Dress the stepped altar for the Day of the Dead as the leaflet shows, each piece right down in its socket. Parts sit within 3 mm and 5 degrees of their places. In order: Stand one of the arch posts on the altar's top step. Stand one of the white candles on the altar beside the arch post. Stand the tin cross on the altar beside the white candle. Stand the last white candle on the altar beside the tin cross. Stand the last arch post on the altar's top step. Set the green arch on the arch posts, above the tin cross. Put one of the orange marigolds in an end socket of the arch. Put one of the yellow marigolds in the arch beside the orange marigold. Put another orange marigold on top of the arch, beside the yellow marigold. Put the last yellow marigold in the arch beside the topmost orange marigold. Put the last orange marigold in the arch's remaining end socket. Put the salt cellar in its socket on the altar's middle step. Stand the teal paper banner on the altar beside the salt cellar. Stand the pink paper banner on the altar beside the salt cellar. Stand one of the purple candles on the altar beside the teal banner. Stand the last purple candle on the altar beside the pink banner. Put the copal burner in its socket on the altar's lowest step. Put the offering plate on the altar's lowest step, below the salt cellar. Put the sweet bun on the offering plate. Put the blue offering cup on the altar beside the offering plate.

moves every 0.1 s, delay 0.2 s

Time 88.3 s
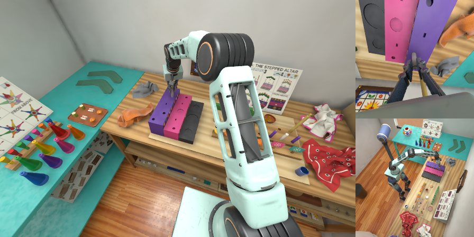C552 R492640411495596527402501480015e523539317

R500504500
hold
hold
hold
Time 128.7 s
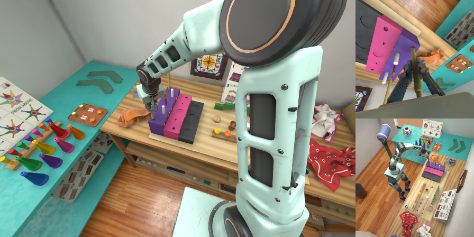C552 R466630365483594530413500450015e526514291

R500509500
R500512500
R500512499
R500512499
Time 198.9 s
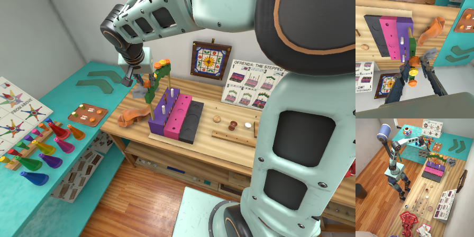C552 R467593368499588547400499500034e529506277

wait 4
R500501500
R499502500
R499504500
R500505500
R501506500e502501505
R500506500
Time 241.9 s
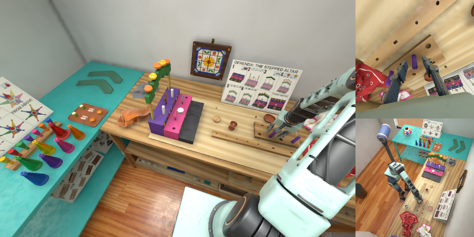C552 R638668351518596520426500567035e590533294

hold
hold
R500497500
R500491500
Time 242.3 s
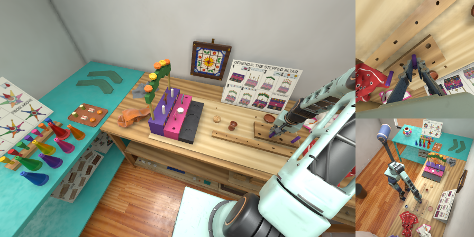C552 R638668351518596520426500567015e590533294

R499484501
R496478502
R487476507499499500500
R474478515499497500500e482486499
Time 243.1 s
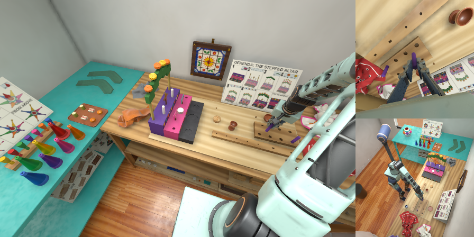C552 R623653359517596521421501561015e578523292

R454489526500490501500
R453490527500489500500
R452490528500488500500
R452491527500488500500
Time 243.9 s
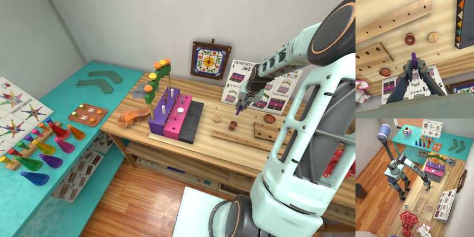C552 R584644382509596525406500534015e562521299

R452493527501488501500
R453494527500488501500
R453496527500488500500
R452496527501489500500
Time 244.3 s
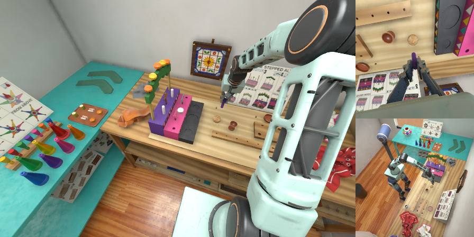C552 R561641395504596526401500514015e556524304

R452496526501490500500
R452497526501490500500
R452499527501491500500
R452501528501492500500
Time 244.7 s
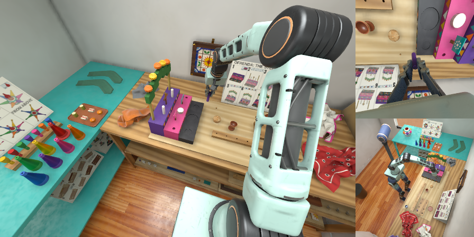C552 R540639406500596527400500498015e549530311

R454503526500494500500
R459506522
R469511517501500501500
R484515509e494516509
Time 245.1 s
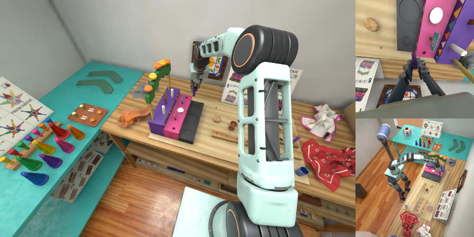C552 R520641417498597526401501489015e539541320

R495514503e500509505
R500510501e501505503
R500506500e501502502
hold
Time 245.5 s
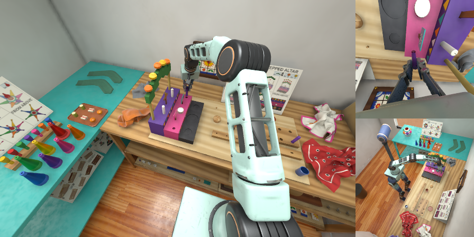C552 R515646420497596527401500490015e537546322

R500501500
hold
hold
hold
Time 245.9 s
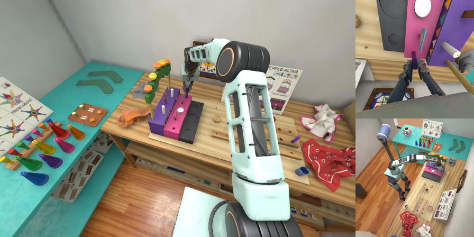C552 R516647420497596527401500490015e538546323

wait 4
R500501499
R500502498
R500503499
R500504500
R500505500
R500506500
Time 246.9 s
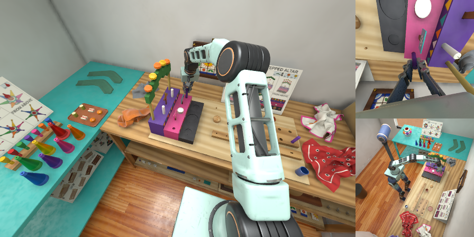C552 R516648420497596527401500490015e538546323

R500509500
R500512500
R500508500
R500503500
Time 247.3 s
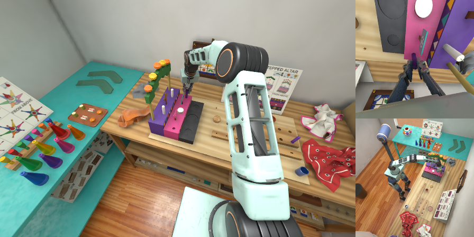C552 R516652420497596527401500490015e537548324

hold
hold
hold
R500501500500500500517
hold
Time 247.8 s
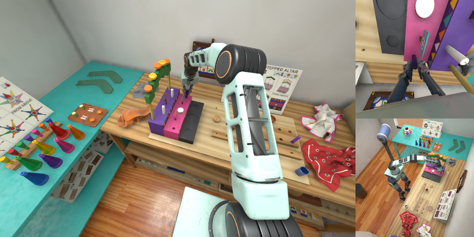C552 R516653420497596527401500490015e537548324

hold
hold
R500496499
R500491498
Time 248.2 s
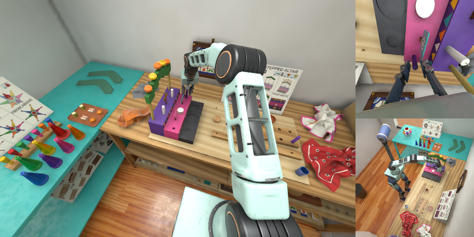C552 R516653420497596527401500490032e537548324

R502482495
R505474491
R515470488500501500500
R531474485499503500500
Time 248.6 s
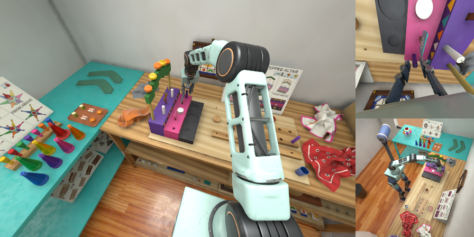C552 R516647418497596527401500490032e538543321

R545480483499505500500
R550487482499506500500
R551491482500507500500
R552494481500509500500
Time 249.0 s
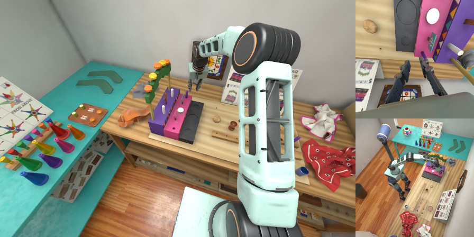C552 R533637410499596527400500496032e546532313

R552496480499509500500
R551498479499510500500
R550499479499510499500
R551500478499510499500
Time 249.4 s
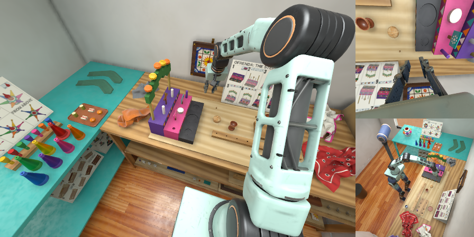C552 R553635403502596527400500508032e555525305

R551501477500511500500
R551502476500512500500
R549502476499511500500
R548503476499511500500
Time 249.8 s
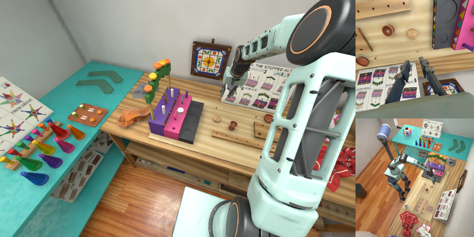C552 R576635392506596527403500524032e561521299

R549504475500511499500
R550505474500512499500
R548505474500511500500
R549506473500511500500
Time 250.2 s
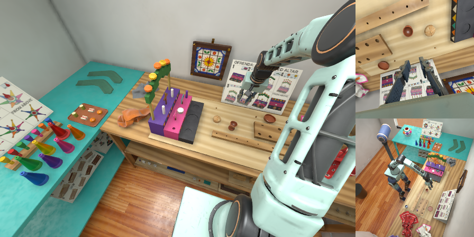C552 R600637380512596525409500542032e567520295

R548507472500511500500e518502491
R547507472499511500500e519503492
R547508471499511499500e518504493
R546509472500510499500e517505493
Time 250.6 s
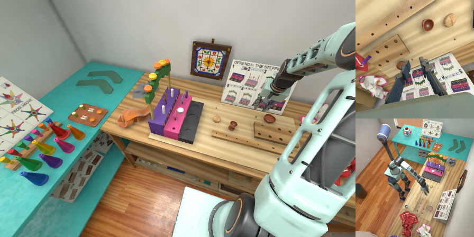C552 R621639368515596522418500557032e575521291

R546511470500509500500
R546511470500509500500
R544513471500508500500
R543515471500507499500
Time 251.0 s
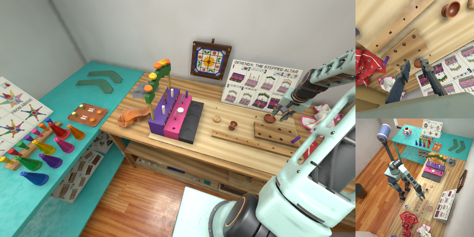C552 R639643357518596520426500567032e584524287

R543519471500506499500
R541523473
R533527480
R521530491
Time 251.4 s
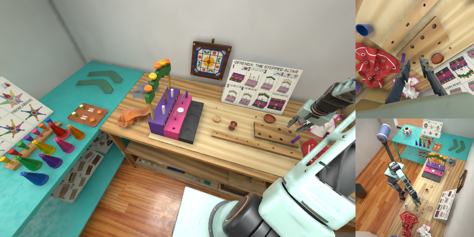C552 R660652343520596518433500574032e595530284

R511528500
R506524504
R504518504
R503512502
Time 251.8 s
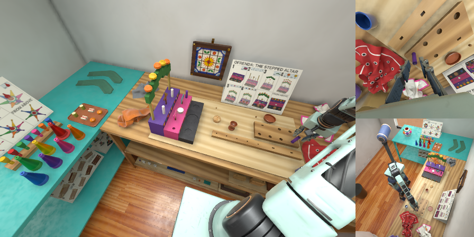C552 R666664341520596518432500574032e602539286

R501506501
hold
hold
R500500501
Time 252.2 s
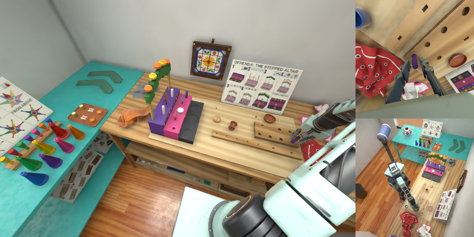C552 R667668341520596518433500574032e603541287

hold
hold
hold
hold
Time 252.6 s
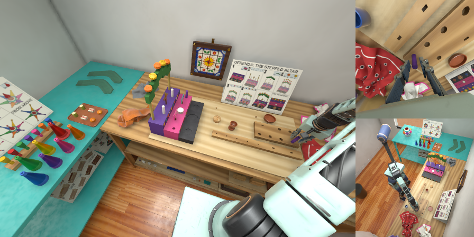C552 R667668342520596518433500574032e603541287

R500500500500500500468
hold
hold
hold
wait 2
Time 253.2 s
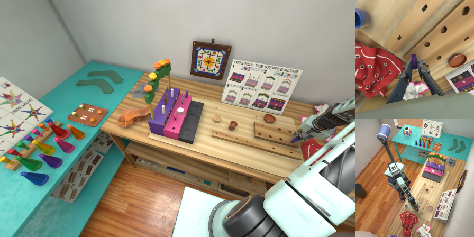C552 R667668342520596518433500574015e603541287

R500497500
R500491500
R499484500
R497479500
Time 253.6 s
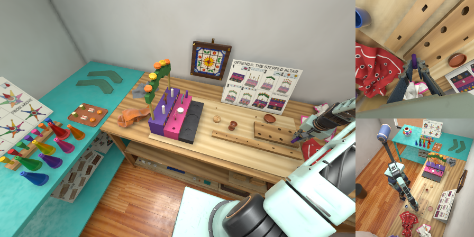C552 R667666342520596518433500574015e602540287

R487478501
R472481502500499500500
R460483503499496500500
R453485504499493501500
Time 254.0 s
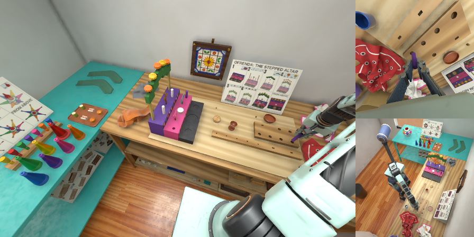C552 R658656342521596519432501573015e597532285

R449487505500491501500
R448488505500490501500
R448489504500490501500
R447491504500489501500
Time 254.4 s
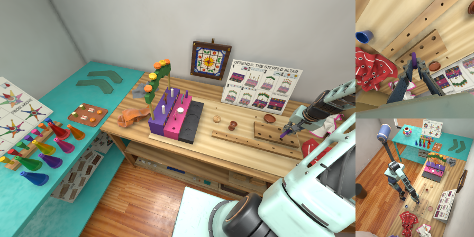C552 R639651344518596521423501564015e585522283

R446492505499488500500
R447492505499488500500
R446492505500487501500
R447492504500487501500
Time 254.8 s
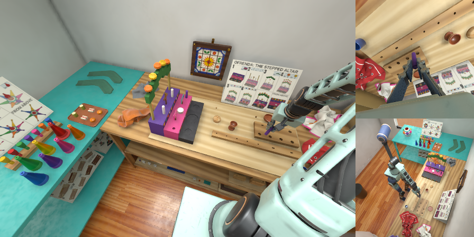C552 R616647346515596523413501550015e574514280

R447493504500487501500
R447494505500486501500
R447494505500486501500
R446494505500486501500
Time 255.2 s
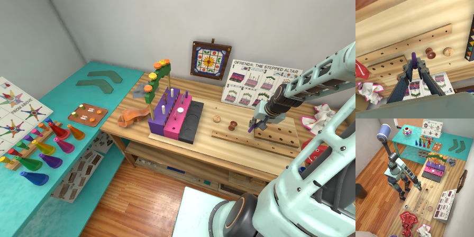C552 R589644348509596527404501529015e565509277

R446494504500486500500
R447495504499487500500
R446495505500487501500
R446496504500487501500
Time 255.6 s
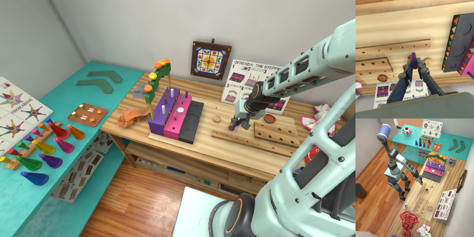C552 R566641350503596527400501509015e557507276

R447496504500487501500
R446497504500487501500
R447497505500488501500
R446497505500489501500
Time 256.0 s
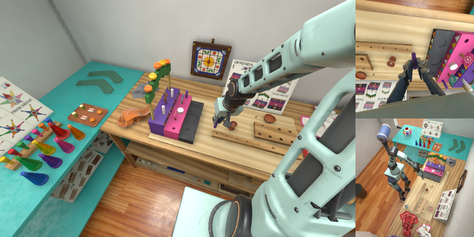C552 R542639352498596527401500489015e550506276

R445498504500490500500e488502509
R446500504500490500500e488503510
R446501504500491501500
R446501505500493501500
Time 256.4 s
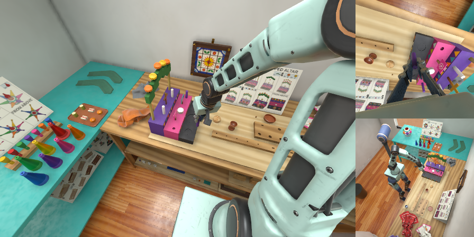C552 R519639354494596527403501474015e544506279

R449504504500496501500
R456507503
R468511502
R483514501
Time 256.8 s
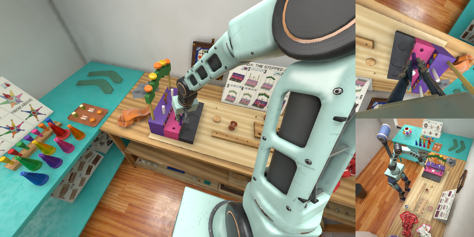C552 R498641356492596526405500469015e535509285

R494513501
R499510500
R500506500
hold
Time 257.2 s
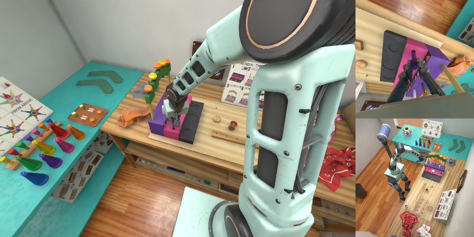C552 R495646356491596526405500470015e531512289

hold
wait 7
R500502499
R500504499
R500504499
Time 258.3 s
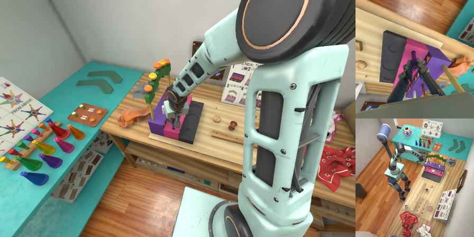C552 R495646356491596526405500470015e531512290

R500504499
R500505500
R500507500
R500509500
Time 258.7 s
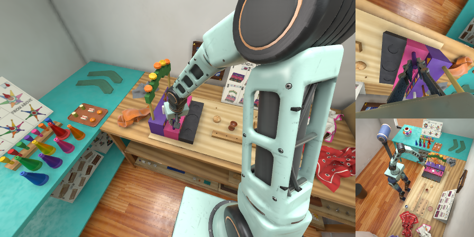C552 R495648356491596526405500470015e530513291

R500510500
R500508500
R500504500
hold
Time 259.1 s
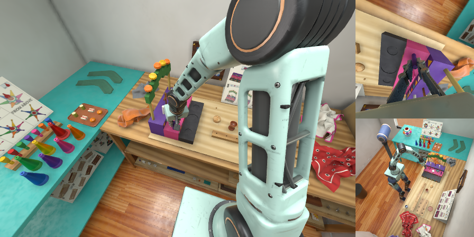C552 R495653356491596526405500470015e528515293

hold
hold
R500501500500500500517
hold
hold
